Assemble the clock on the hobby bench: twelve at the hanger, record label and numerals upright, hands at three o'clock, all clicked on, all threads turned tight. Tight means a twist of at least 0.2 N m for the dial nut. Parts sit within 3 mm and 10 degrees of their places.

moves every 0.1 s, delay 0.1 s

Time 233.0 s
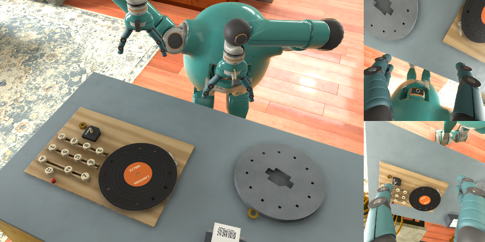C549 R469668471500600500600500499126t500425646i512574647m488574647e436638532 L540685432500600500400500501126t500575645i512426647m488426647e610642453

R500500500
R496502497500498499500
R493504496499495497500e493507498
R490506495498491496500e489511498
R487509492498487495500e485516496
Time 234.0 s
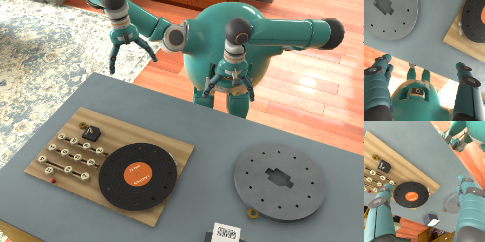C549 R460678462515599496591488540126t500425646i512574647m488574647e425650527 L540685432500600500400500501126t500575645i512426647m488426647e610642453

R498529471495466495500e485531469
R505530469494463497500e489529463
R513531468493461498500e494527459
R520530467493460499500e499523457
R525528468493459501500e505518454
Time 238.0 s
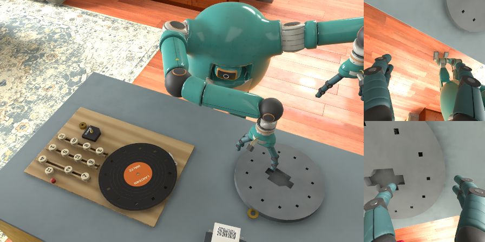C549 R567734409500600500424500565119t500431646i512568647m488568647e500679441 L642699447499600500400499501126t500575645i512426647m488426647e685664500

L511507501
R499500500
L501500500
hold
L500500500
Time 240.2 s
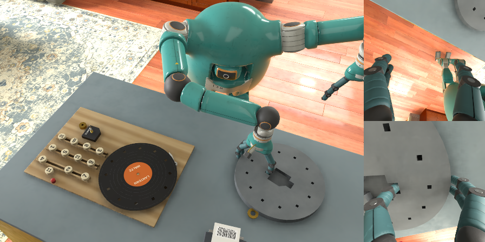C549 R567742408500600500424500565097t500442646i512556647m488556647e499684440 L646702448500600500400500501126t500575645i512426647m488426647e687667506

Rt500506502i500492501m500492501
R500500500t500522502i500481501m500480501
Rt500536498i500470499m500469499
Rt500536498m500471499
R498501500500498500500t500539495i500468497m500467497
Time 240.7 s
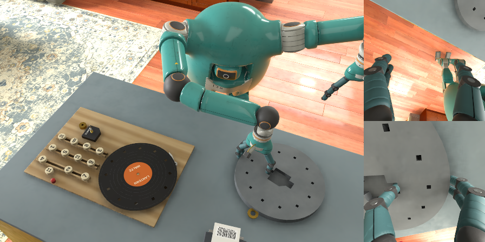C549 R566742408500600500424500565094t500443647i512554647m488554647e499684440 L646702448500600500400500501126t500575645i512426647m488426647e687667506

R494500501500496500500
R487500502500492501500m500468497
R480500503500488501500
R476500504501484500500i500471498m500472498
R474500505501482500500
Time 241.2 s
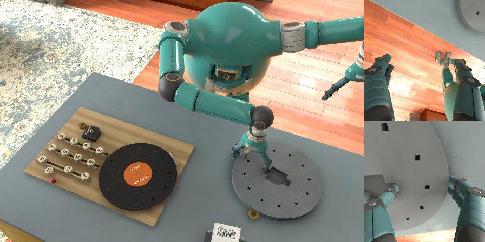C549 R561742408500600499417501556094t500440646i512551647m488551647e494683440 L646702448500600500400500501126t500575645i512426647m488426647e687667506

R475500505500482501500
R476500504500481501500
R476500504500481500500
R477500504501481500500
R478500503501481501500
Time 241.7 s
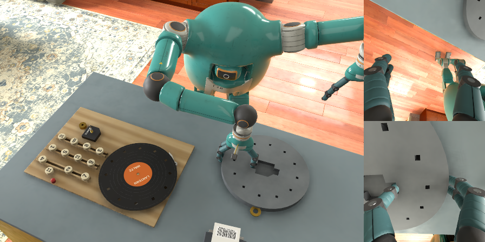C549 R549742410501600499404501529094t500440646i512552647m488551647e482684441 L646702448500600500400500501126t500575645i512426647m488426647e687667506

R479500503500481501500
R479500503500481500500
R480500503500481500500
R481500503500481501500
R482500504500481501500
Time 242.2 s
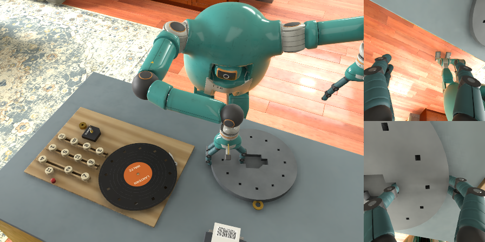C549 R540742410500600499400500501094t500441645i512552647m488551647e473684443 L646702448500600500400500501126t500575645i512426647m488426647e687667506

R483500504501480500500
R484500503501481500500
R486500503500482501500
R490500503500486501500
R493500503500490500500
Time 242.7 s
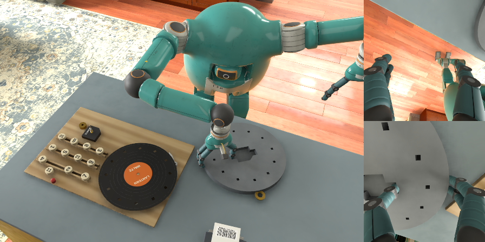C549 R532742411500600499403500474094t500441645i512552647m488552647e466684445 L646702448500600500400500501126t500575645i512426647m488426647e687667506

R496500503500493500500
hold
hold
hold
hold
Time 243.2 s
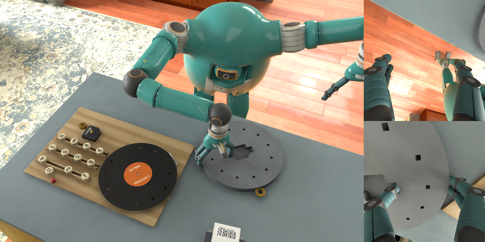C549 R531742411500600499405500469094t500441645i512552647m488552647e464684446 L646702448500600500400500501126t500575645i512426647m488426647e687667506

R499500501500499500500t500523501i500484500m500484500
R500500500500500500500t500502500i500498500m500498500
R500498500t500499500i500501500m500501500
R500496500t500498500i500502500m500502500
R500492500t500497500i500503500m500503500
R500488500500500500500t500495500i500506500m500506500
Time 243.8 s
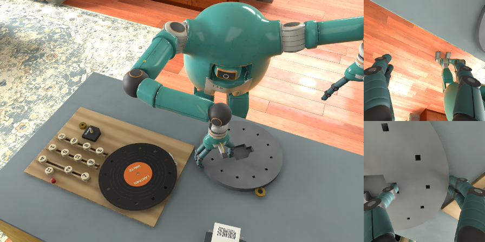C549 R531742411500600500405500470099t500439645i512555647m488555647e465684446 L646702448500600500400500501126t500575645i512426647m488426647e687667506

R500485500t500498500
R500483500t500501500m500503500
R500486500t500503500i500501500
R500491500
R500496500t500502500
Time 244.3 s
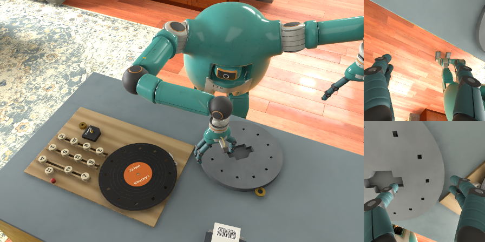C549 R531734411500600499405500470106t500437645i512560647m488560647e465681446 L646702448500600500400500501126t500575645i512426647m488426647e687667506

hold
hold
R498494500500505500500t500504500i500496500m500497500
R495487501499513500500t500512500i500488500m500489500
R489481503497523500500m500489500e489485507
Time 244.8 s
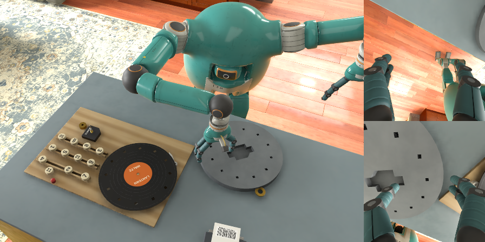C549 R531732411500600500404500472103t500439645i512559647m488559647e465680446 L646702448500600500400500501126t500575645i512426647m488426647e687667506

R483481505496530501500t500509500i500495500m500491500e484482510
R477487507496534501500i500496500
R474495507497535501500t500497501i500496500
R472501507497535502500t500510500i500486499m500488499
R473501508497535503500t500502500i500499500m500499500
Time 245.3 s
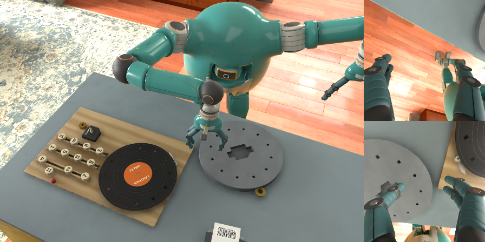C549 R521725414497600494403499526080t500450646i512548647m488548647e456673451 L646702448500600500400500501126t500575645i512426647m488426647e687667506

R473500508497535503500t500513499i500492500m500492500
R473499507497535503500t500497500i500505500m500505500
R473500507498535504500
R473500507499535504500e490495509
R473500507499535504500i500503500e490493510
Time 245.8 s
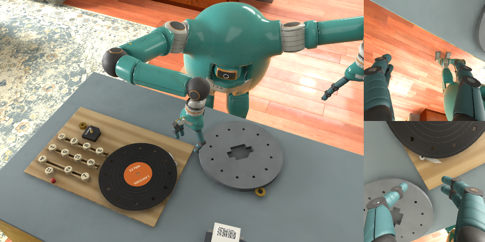C549 R506725418487599493439498579072t500455646i512544647m488544647e448671457 L646702448500600500400500501126t500575645i512426647m488426647e687667506

R473500507499535504500
R473500507500535504500
R472500506501535504500
R472500506501536504500
R473500506502535505500
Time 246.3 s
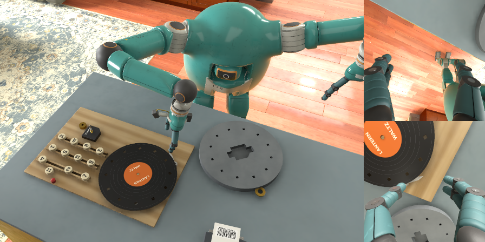C549 R491725422479598504500496600076t500453646i512546647m488546646e442670462 L646702448500600500400500501126t500575645i512426647m488426647e687667505

R472501506502535504500
R472501506502535504500
R472500506503535504500e490498511
R472499506503535503500
R471500506503535502500
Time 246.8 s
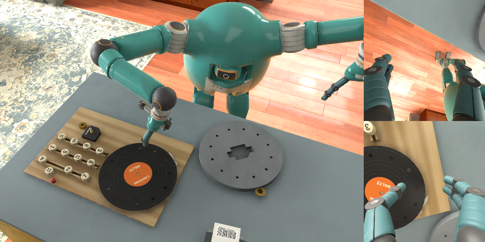C549 R476725426480596522562495578076t500453646i512546647m488546646e437670467 L646702448500600500400500501126t500575645i512426647m488426647e687667506

R471501507504535502500
R471500507504535502500
R471500507504534501500
R471500507504534500500
R471500507504535500500
